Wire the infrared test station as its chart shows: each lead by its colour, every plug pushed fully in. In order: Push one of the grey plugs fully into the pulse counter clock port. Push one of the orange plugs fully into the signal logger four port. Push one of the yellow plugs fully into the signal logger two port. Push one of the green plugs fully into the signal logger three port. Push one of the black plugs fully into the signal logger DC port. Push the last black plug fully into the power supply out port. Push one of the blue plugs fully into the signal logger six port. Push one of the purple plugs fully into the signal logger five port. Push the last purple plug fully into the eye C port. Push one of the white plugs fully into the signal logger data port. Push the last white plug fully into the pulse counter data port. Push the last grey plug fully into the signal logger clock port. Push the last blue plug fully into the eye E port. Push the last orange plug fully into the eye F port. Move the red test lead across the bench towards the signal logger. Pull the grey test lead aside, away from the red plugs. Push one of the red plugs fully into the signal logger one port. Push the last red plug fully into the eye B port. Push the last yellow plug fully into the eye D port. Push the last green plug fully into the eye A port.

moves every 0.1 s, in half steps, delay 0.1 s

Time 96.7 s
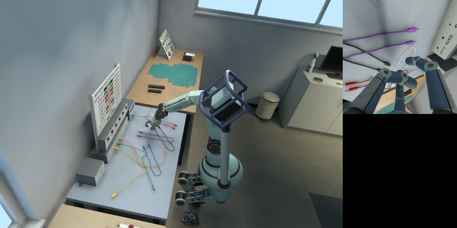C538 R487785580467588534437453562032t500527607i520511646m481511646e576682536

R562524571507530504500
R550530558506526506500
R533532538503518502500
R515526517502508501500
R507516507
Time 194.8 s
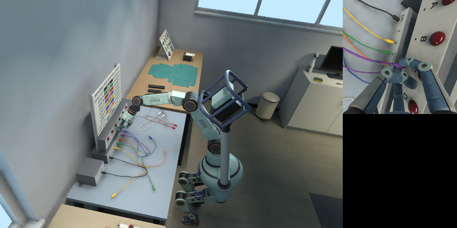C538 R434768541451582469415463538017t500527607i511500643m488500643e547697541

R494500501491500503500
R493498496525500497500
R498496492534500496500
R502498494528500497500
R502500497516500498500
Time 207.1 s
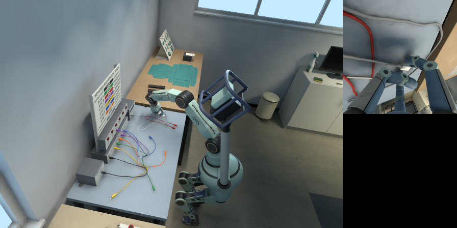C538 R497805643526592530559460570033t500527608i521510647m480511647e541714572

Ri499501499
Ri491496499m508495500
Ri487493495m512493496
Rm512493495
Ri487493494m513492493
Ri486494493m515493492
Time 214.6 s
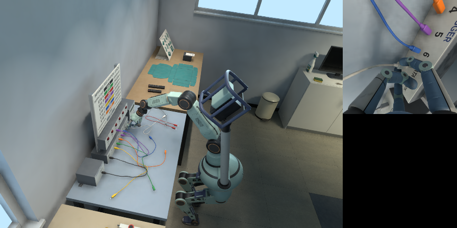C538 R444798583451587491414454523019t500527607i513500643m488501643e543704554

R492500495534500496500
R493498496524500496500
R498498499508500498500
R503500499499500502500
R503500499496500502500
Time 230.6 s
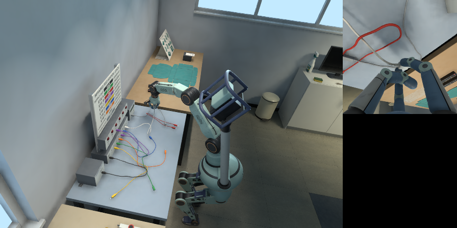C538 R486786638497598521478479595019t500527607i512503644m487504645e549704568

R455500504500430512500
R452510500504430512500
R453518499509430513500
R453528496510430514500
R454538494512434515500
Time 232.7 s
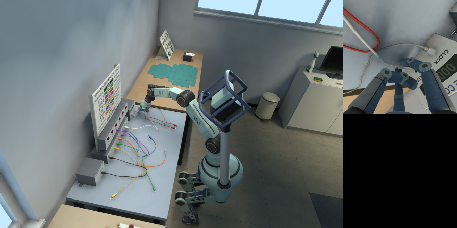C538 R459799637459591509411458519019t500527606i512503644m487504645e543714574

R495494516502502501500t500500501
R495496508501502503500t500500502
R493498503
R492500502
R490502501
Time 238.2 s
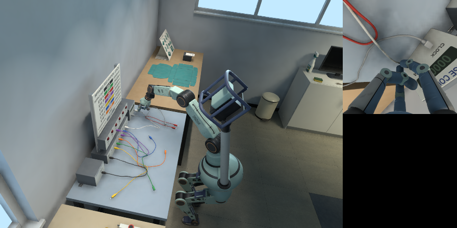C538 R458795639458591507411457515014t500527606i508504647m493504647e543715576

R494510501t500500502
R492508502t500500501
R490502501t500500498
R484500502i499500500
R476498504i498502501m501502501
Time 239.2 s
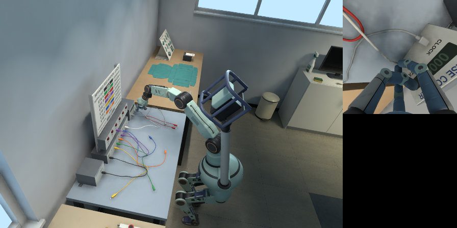C538 R452796640459591507411458516012t500527605i507499646m493500646e540721578

Rt500500502i500508501m501508501
Ri500511502m501511502
R487504501t500500499i500515502m501514502
R491504499t500499497i501517503m499517503
R506504499i503518504m497518504
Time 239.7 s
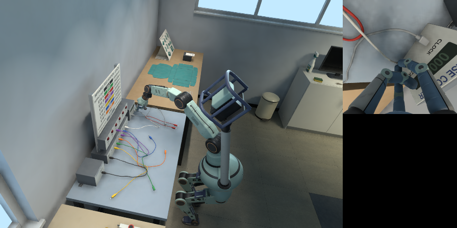C538 R452796640459591507411458516012t500527606i507500645m493500645e540721578

R517498499i504519504m496519504
R507472507
R490448515t500500501i498493499m501492499
R489462514i496486497m502486497
Rt500501502i496487497m503487497
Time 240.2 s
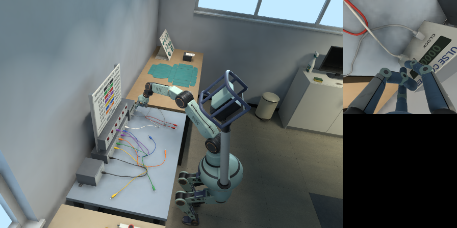C538 R453789642458591507411458515021t500526605i510511649m491511649e542719578

Rt500501503i498497499m502497499
R500498500
Ri507505500m493506500
Rt500500498i507505500
Rt500499497i507505500m493505500
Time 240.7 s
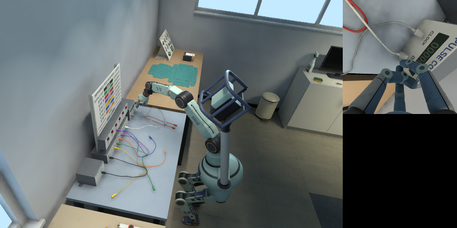C538 R453789642458591507411458515016t500527608i509505647m490505647e541719579

Ri509505500m491505500
Ri507504500
Rm495503500
hold
Rt500500501
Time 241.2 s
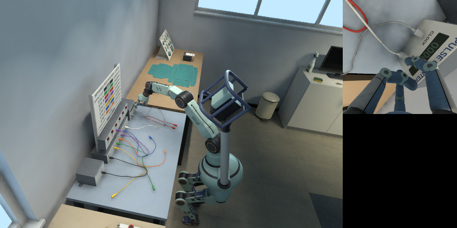C538 R453789642458591507411457515032t500526605i519511647m480511647e541719578

Rt500501502
hold
Rt500500502
Rt500500501
hold
R506498499500498500500
R525492495501492498500
R548486488500484496500
R575482479502466489500
R591482473504450486500
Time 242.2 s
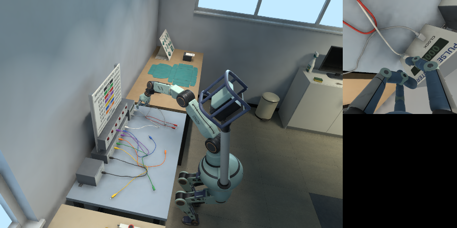C538 R459787641459591505409459510032t500527608i520511647m480511647e544715577

R593486470503440488500
R593490467500434488500
R593494467500432488500
R588498466497432491500
R585502467494430494500
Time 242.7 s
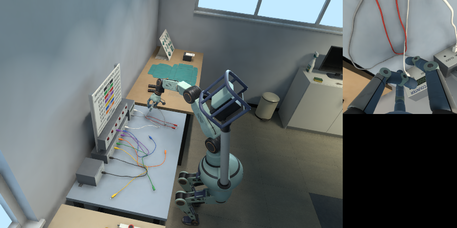C538 R484784632470595489415468458033t500527608i520511647m480511647e554703573

R584506466492430497500
R582512465491430499500
R578518467489430502500
R569526471488434504500
R553532477488446507500
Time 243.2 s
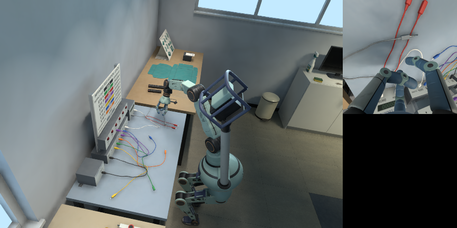C538 R507786622485594468458465416033t500527608i520511647m480511647e560700572

R534534484492466505500
R517530492496484500500
R507518497498494499500
hold
hold
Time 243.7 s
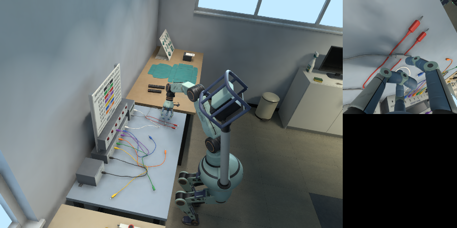C538 R515794618492591460484459410033t500527608i520511647m480511647e559701575

hold
R498500499500484500500
R495504497500470500500
R492526497500468500500
R495546497500470500500
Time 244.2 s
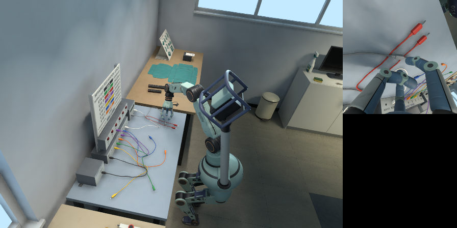C538 R515795617498591459497459409033t500527608i520511647m480511647e558702575

R497546498500482500500
R498532499500494500500
R500522500
R500516500
R500512500
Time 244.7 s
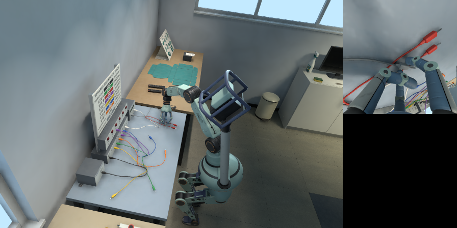C538 R515805617503591459507459409033t500527608i520511647m480511647e554707578

R500508500
hold
hold
R500498500500502500500
R498496499m501499500
R497496501500502500500
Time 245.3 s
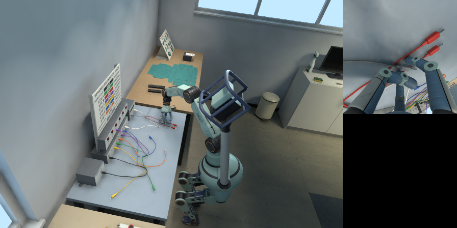C538 R515805617503591459507459409033t500527608i520512647m480512647e554708579

R499498502m501500500
Rm499500500
Rm499500500
Ri492495500m507496501
Ri488493496m512493496
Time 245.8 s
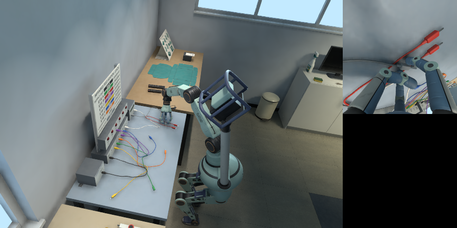C538 R514805617502591459506459409032t500527608i520511647m480511647e554707579

Ri488493496m512493496
Ri487493494m514492493
Ri486494493m515494492
Ri486495492m516495491
Ri486497493m515498492
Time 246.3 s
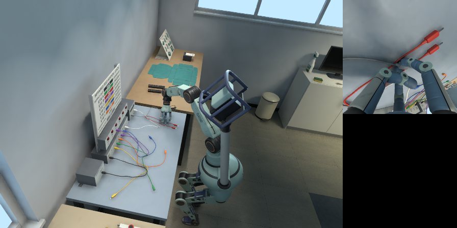C538 R514805617502591459506459409019t500527608i512503645m488503645e554707579

Ri486498493
hold
Rt500500498
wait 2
R497474486
R494448472500502500500
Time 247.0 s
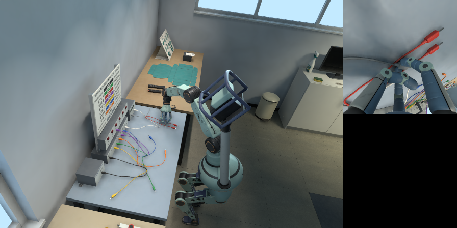C538 R514804617503591459506459409019t500527606i512503644m488503644e554707579

R492432464503506499500
R493432467504512498500
R495456478
R498486492
hold
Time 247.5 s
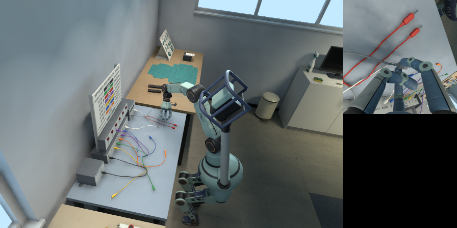C538 R513790609501592461500461408019t500527606i512503644m488503644e558699569

hold
hold
R496466483504510498500
R493432467507522497500
R489410457508532495500
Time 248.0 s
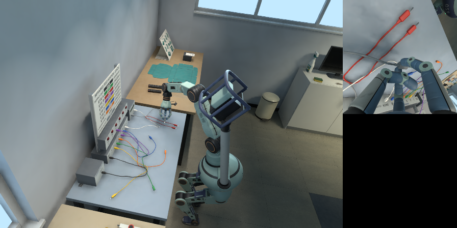C538 R512785607500593462495462408019t500527606i512503644m488503644e559697567

R488402456508538495500
R483398460509544497500
R481398464509546497500
R476396468508548498500
R471400472507550500500
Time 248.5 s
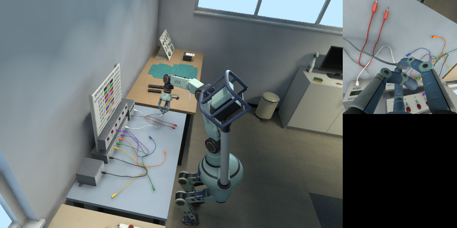C538 R507758597490596473458471414019t500527606i512503644m488503644e569687551

R454412475504554500500
R439436477503554502500
R427492484503554502500
R427548489502554504500
R430580491500554507500
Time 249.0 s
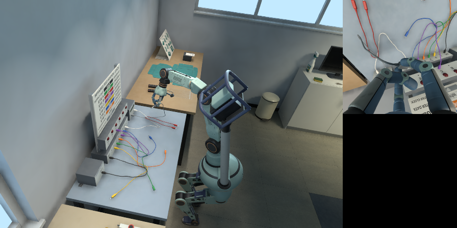C538 R492745591478597486421474444019t500527606i512503644m488503644e572684544

R436590492501552510500
R441592495501550510500
R443594497498548511500
R441598495497546512500
R441598495498542511500
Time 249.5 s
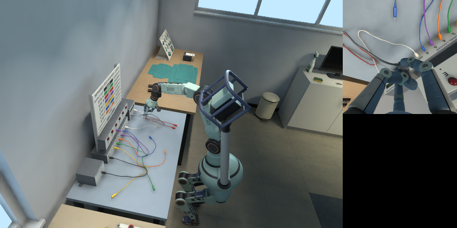C538 R474769590467594498407467486019t500527606i512503644m488503644e566687545

R438600496498538511500
R439596499498532511500
R442586501497522508500
R447572504498512506500
R461552506
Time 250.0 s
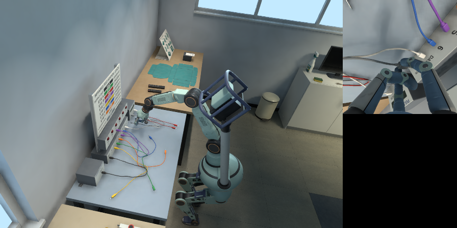C538 R457793590460592506410460514019t500527606i512503644m488503644e552695550

R478530505
R489516502
R494508501
hold
R500502500
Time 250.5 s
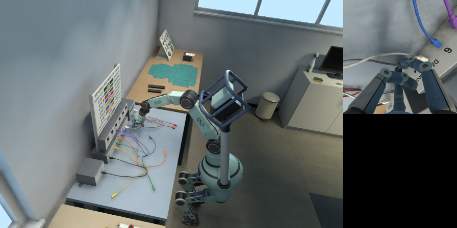C538 R452799591459591507410459515019t500527606i512503644m488503644e546701552

hold
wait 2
R498498506502502501500t500500499
R495496511501502503500
R496496514501502503500t500500501
R497498512501502503500
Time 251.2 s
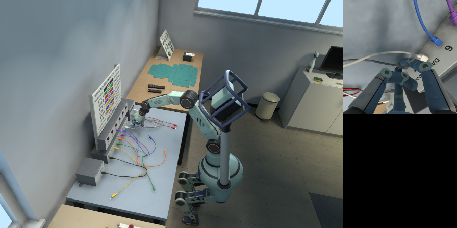C538 R451798592458591507411458515019t500527605i512503644m488503644e546701553

R495498508
R493498503t500500502
R492500502
R490500501
R490500501
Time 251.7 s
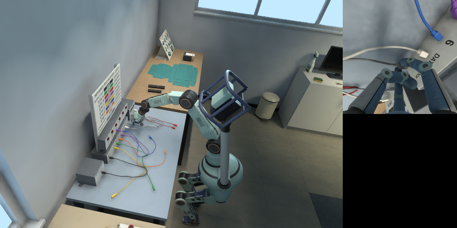C538 R450798594457590508411457516019t500527608i512503644m488503644e545702553

R492500502
hold
hold
hold
R497500501496500502500
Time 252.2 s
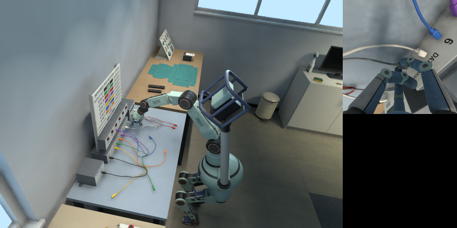C538 R448798594457590508411457516019t500527608i512503644m488503644e544703554

R493500503491500503500
R492500505479500503500
R491500506472500503500
R488500507476500504500
R488500504
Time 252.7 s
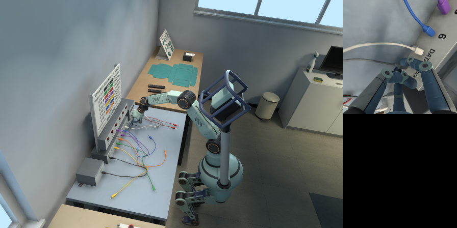C538 R446798595455589494413457523019t500527608i513501644m488501644e542705558

R488502500513500499500
R489502495532500494500
R492500495532500494500
R493500496523500498500
R498498499509500501500
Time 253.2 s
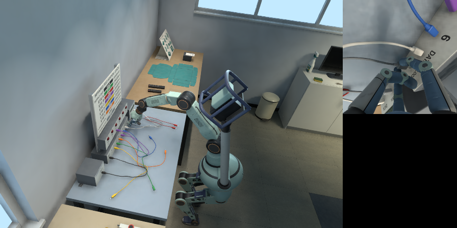C538 R445798595457590508411457516019t500527608i512500643m488500643e541705555

R503498499497500501500
hold
R501502498
R501502498
hold
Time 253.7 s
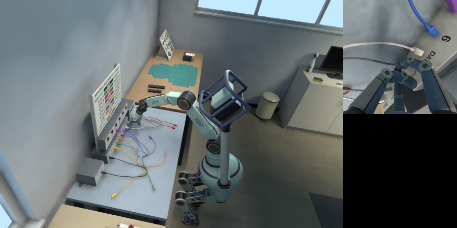C538 R445798594457590508412456516019t500527608i512501644m488502644e542704554

hold
Rt500500497i507504499m493504499
Rt500500498
Ri507504499m492504499
Rt500500501i508506500m491505500
Ri502504502m498504502
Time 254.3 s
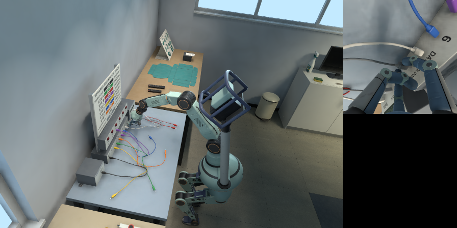C538 R445798594457590508412456516027t500527606i518505643m482505643e542704554

Rt500500501i498503503m502503503
Rt500500501i495501502m505501502
Ri496501502m504500502
hold
hold
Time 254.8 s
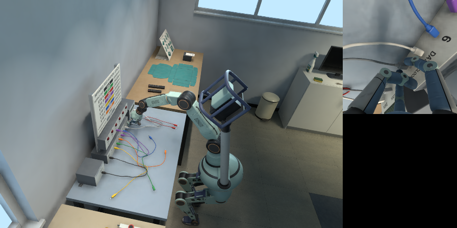C538 R445798594457590508412456516029t500527607i518509645m482509645e542704554

hold
R518490497
R535482494500498500500m500501500
R527486496
hold
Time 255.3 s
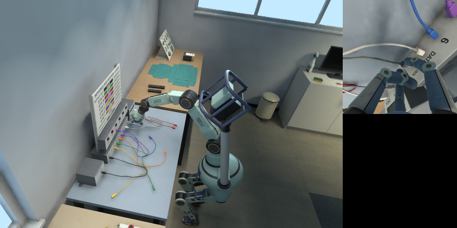C538 R450796593457590508412456515028t500527608i517510646m483509646e545701553

hold
R500500500
hold
hold
R502500501
hold
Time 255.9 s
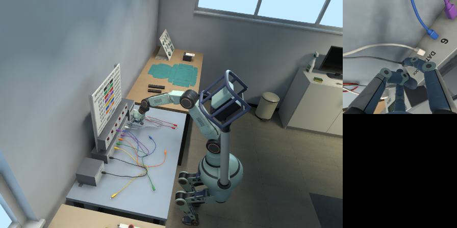C538 R450795593457590508411456515028t500527608i517510646m483510646e546701553

R500498500
hold
hold
Ri492496501m508496501
hold
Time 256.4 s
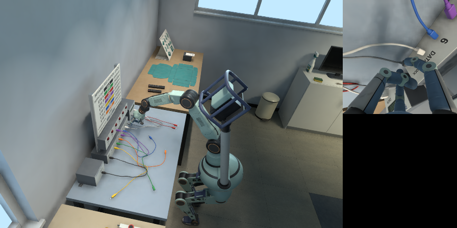C538 R450795594457590508411456515028t500527608i517510646m483510646e546701553

Ri492496500m508496500
Ri494496499m506496499
hold
hold
hold
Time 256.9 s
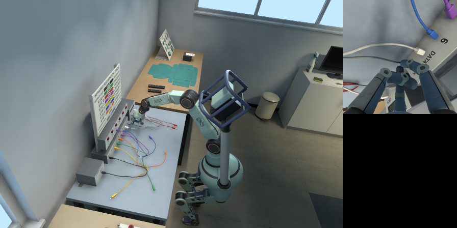C538 R450795594457590508411456515014t500527608i508505647m492505647e546701553

Rt500500499
Rt500500498
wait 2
Rt500500501
hold
Rt500500502
R500502500
Rt500499498
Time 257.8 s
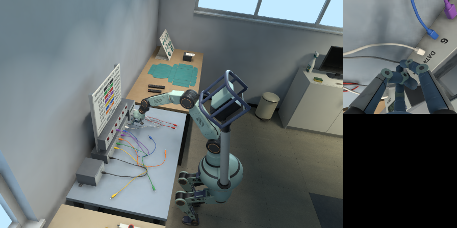C538 R450795594457590508411456515014t500527607i507504647m493504647e546701553

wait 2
Rt500500499
hold
R497504501t500500501
R497510501
R494510501t500500502
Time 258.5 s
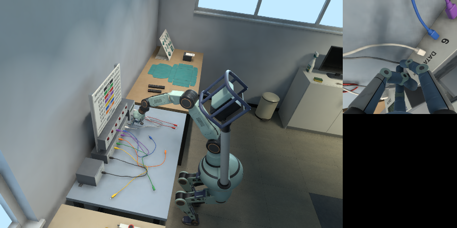C538 R450796594457590508411456515013t500526605i507504647m493504647e546701553

R492504502t500500502
R487498501
R480498501t500500498i499502500m502501500
R476498504i498505500m502505500
R473498504i498511501m503510501
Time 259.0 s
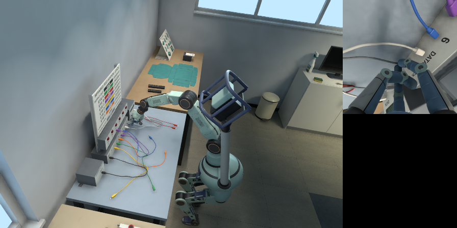C538 R447797594457590508411457515012t500526606i508498645m493498645e544703554

R475500503i498515503m502515503
R480502501i501517504m500517504
R487502501
hold
hold
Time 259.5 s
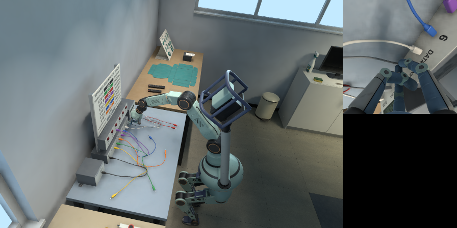C538 R445796594458590507411457515012t500526605i508500646m493500646e542705555

hold
R504500498
R518496497
R507470507
R492448516t500500499i498494498m501494498
R491462513i498489497m500490497
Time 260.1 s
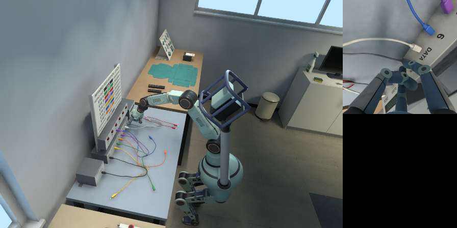C538 R447792595457590508411456515022t500526605i508513649m493513649e544702554

Rt500500501i498491498m500491498
Ri499498499m500498499
Rm501501500
Rt500500502i507505500m493506500
hold
Ri507505499m493505499
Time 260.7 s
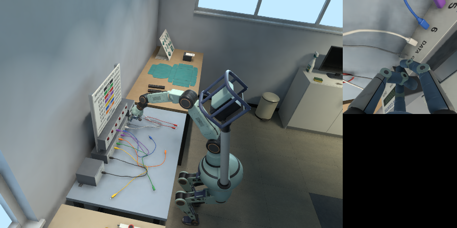C538 R446789596457590508411456515016t500526606i509505646m490506646e545702554

Rt500500498i509505500m492505500
hold
Ri505503501
hold
hold
hold
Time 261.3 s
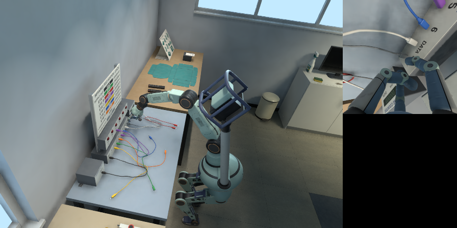C538 R446789596457590508411456515032t500526605i519511646m481512646e545702554

Rt500500501
Rt500500502
Rt500500502
Rt500500502
R503498499
R524490492500504500500
R551482480499512497500
R575480460498528496500
R586482444497542493500
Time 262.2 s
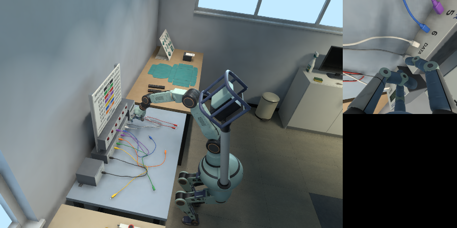C538 R454786593458590510412457522032t500527608i519511646m481512646e549698552

R591488432499550494500
R589496429500554496500
R586504425499556497500
R581512426501558498500
R567524436503554499500
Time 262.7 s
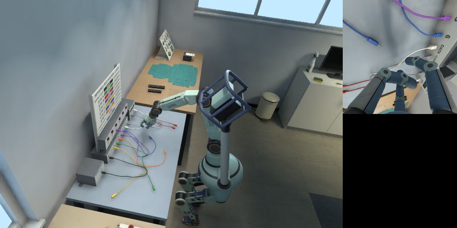C538 R478785575469591527432459561032t500527608i519511646m481512646e568685539

R552534448503544502500
R532538468503528502500
R516532486500514500500
R506522494
hold
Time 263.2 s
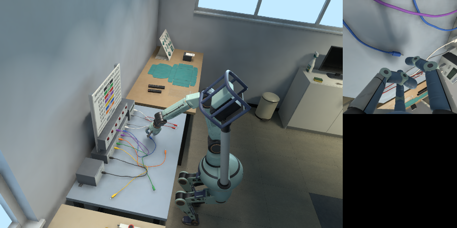C538 R489794565477590537453457577032t500527608i519511646m481512646e571684535

hold
hold
hold
R502524497500490500500
R504546493502482501500
R503546495500488500500
